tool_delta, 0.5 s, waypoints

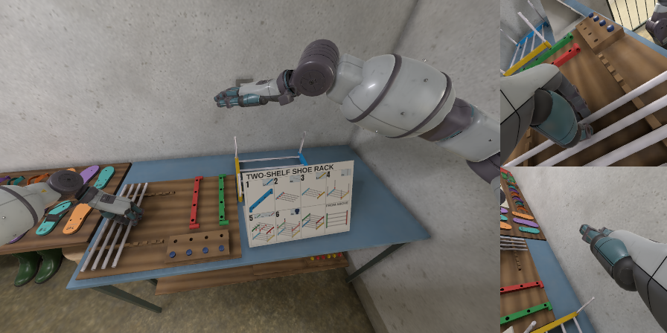R -12 281 494, -23 96 17, -76 -28 59, 35, tips 73 128 92, 37 177 119, 6 190 126. L -500 659 364, 0 100 0, -99 0 -12, 11, tips 21 -43 153, 29 -74 155, 6 -74 154. Base. Head -7 43. Camera 691, 0 69 73, 100 0 0

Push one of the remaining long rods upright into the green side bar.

R500500501500500500499t499501500i500500500m500500500 L500501501500500500489t501492498i500506498m500504500 B500500500
